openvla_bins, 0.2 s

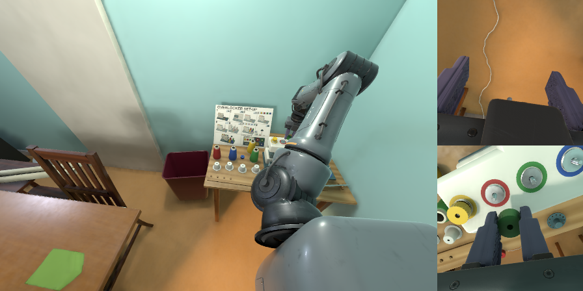R 415 -49 860, -1 72 69, 93 25 -25, 25. L -302 608 509, 0 72 69, 7 -69 72, 94. Base. Head -86 44. Camera 800, 0 -72 -69

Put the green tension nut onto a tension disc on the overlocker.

152 126 139 128 122 121 0 128 128 128 128 128 128 255 128 128 128 128 128
